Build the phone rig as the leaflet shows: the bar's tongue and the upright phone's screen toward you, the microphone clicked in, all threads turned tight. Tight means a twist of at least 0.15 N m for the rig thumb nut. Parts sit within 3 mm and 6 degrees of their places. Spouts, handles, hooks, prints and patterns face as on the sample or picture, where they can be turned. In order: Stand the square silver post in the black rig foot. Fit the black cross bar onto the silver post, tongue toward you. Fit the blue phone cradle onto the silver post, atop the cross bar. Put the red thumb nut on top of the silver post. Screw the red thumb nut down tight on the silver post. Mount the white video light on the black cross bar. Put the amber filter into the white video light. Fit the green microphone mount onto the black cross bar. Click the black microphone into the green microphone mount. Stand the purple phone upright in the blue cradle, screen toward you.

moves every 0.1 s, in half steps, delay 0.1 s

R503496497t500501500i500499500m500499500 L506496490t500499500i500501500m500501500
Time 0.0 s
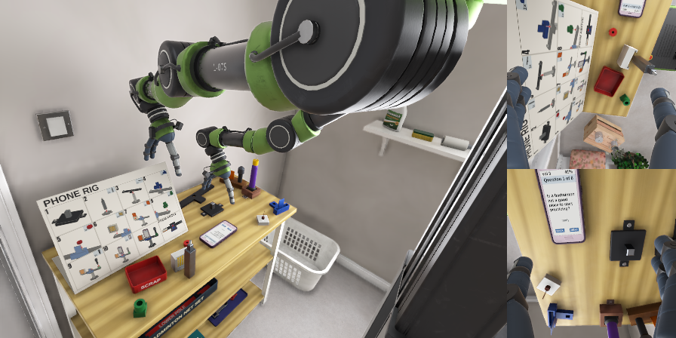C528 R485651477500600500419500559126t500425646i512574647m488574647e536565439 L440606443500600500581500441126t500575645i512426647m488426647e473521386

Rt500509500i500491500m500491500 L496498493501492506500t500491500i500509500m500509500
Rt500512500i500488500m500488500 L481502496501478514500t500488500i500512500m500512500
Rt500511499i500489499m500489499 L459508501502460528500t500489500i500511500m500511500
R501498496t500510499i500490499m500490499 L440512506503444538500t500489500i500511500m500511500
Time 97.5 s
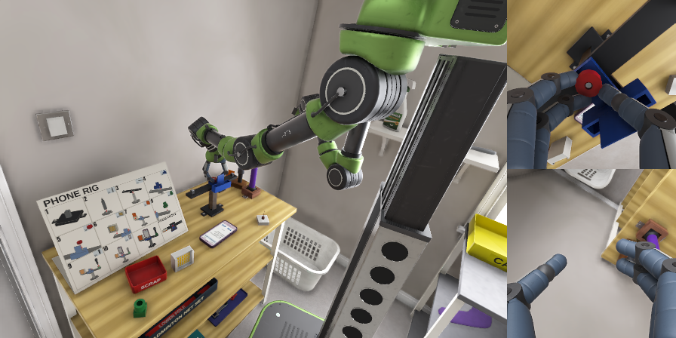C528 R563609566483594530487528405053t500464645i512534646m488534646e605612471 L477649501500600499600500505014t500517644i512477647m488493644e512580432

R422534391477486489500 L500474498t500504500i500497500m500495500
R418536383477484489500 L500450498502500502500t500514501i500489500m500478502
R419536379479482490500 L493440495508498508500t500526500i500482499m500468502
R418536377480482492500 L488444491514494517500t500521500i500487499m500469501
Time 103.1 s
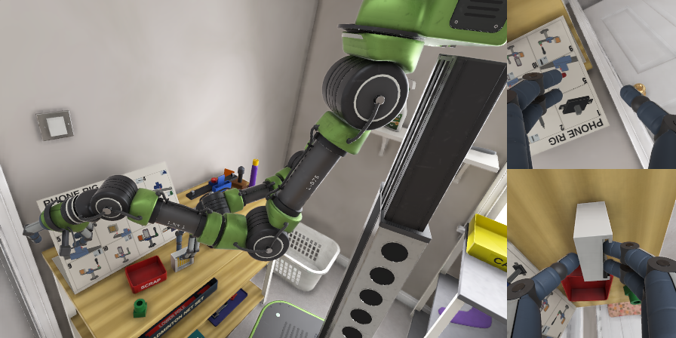C528 R462678419475594477567500426020t500480646i512518647m488518647e562601457 L398626372452583526417466455062t500540646i512461647m488461647e523606373

Rt500513494i500490495m500490495
R502506502t500526487i500481491m500481491
Rt500531483i500476489m500476489
hold
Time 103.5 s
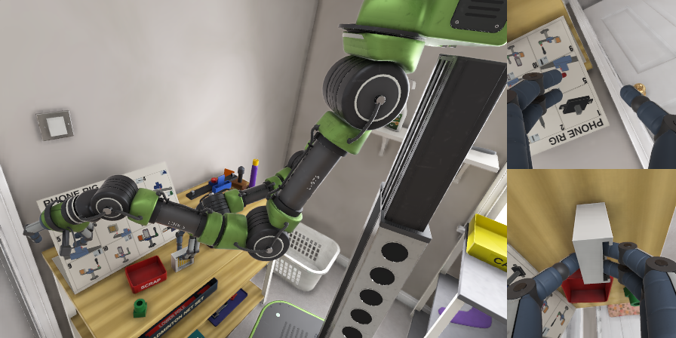C528 R462678419475594477567500426018t500482644i512517646m488517646e562601457 L398626372452583526417466455062t500540646i512461647m488461647e523606373

Ri500475489m500476489
hold
R504500501
R504492501
R504480501
R502466502
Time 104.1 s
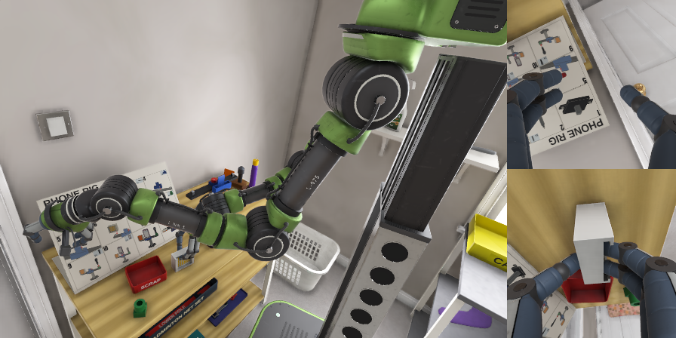C528 R462678419475594477567500426017t500483644i512517646m488517646e562601457 L398626372452583526417466455062t500540646i512461647m488461647e523606373

R502454500
R504462501
R504474501
hold
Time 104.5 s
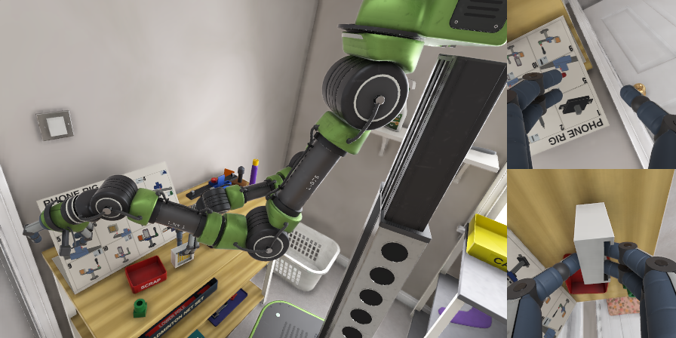C528 R462672419475594477567500426017t500483644i512517646m488517646e563602458 L398626372452583526417466455062t500540646i512461647m488461647e523606373

hold
hold
hold
R501482520
R499466541500498498500
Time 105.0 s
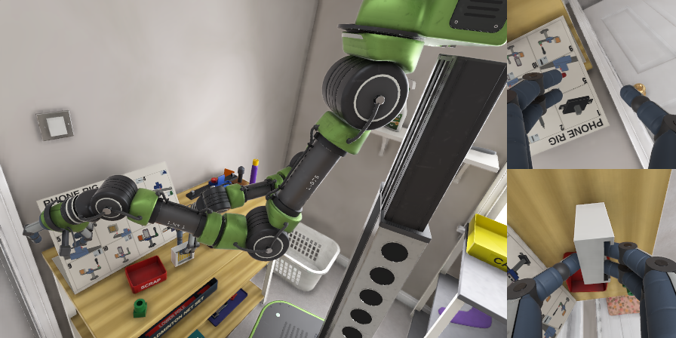C528 R462671419475594477567500426017t500483644i512517646m488517646e564602458 L398626372452583526417466455062t500540646i512461647m488461647e523606373

R498444570499496496500
R495428594499494496500
R496418608497492497500
R494412616497492497500
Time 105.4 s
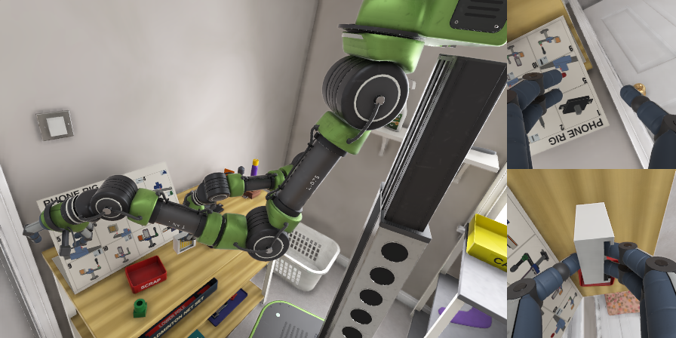C528 R461662431477594476569498428017t500483644i512517646m488517646e567605464 L398626372452583526417466455062t500540646i512461647m488461647e523606373

R496410618497492497500
R494408618497492497500
R496410618498492498500
R495410620500490498500
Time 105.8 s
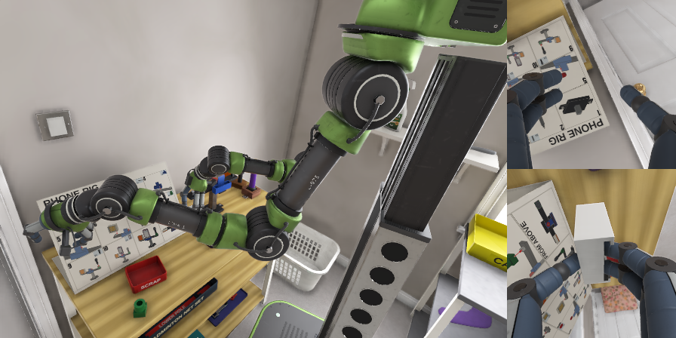C528 R460650447480594474571496430017t500483644i512517646m488517646e568606469 L398626372452583526417466455062t500540646i512461647m488461647e523606373

R495414620500490500500
R493418623500490500500
R492434619501490504500
R490454609501490506500
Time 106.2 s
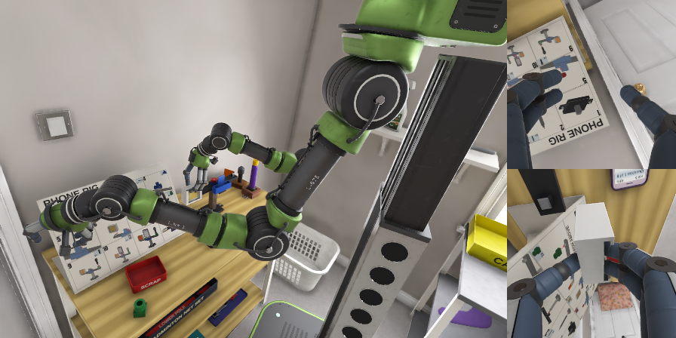C528 R459636468481594472575496435017t500483644i512517646m488517646e567605476 L398626372452583526417466455062t500540646i512461647m488461647e523606373

R494486581501492506500
R497512550501494504500
R501518524
R502514510
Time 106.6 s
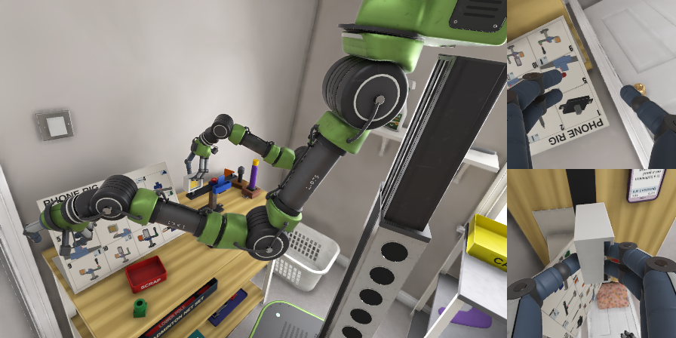C528 R458635478480594472578498437017t500483644i512517646m488517646e567606479 L398626372452583526417466455062t500540646i512461647m488461647e523606373

hold
hold
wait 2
R502502502
R502506502
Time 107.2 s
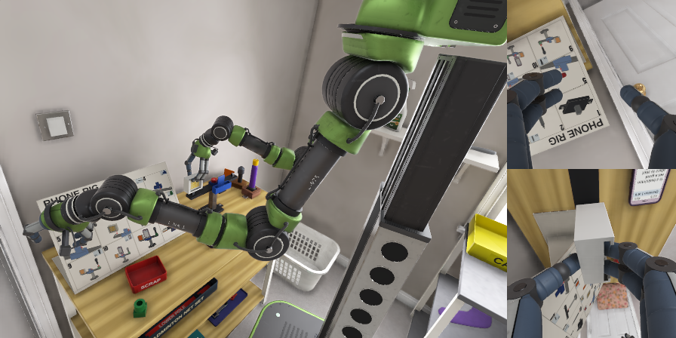C528 R458636478480594472578498438017t500483644i512517646m488517646e567606479 L398626372452583526417466455062t500540646i512461647m488461647e523606373

R502510502
R502512502
R502512502
R502514500502500500500
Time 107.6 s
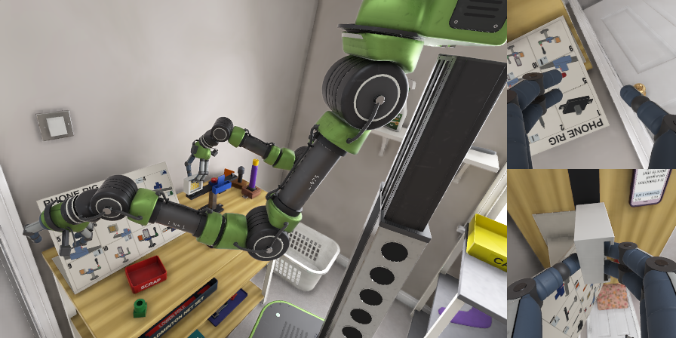C528 R458638478480594472578498438017t500483644i512517646m488517646e567606479 L398626372452583526417466455062t500540646i512461647m488461647e523606373

R500514498503500497500
R499512496505500495500t500528486i500474488m500475489
R497510495505500495500
R497512495505500495500
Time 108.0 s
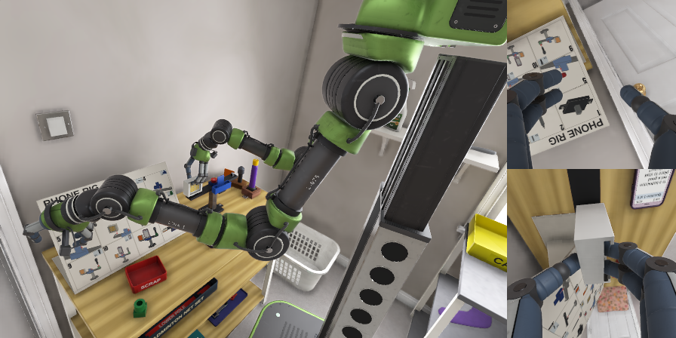C528 R458640478481594473578498438017t500483644i512517646m488517646e567606479 L398626372452583526417466455062t500540646i512461647m488461647e523606373

R497514495505500495500
R497514497505500495500
R500516498
R502518500
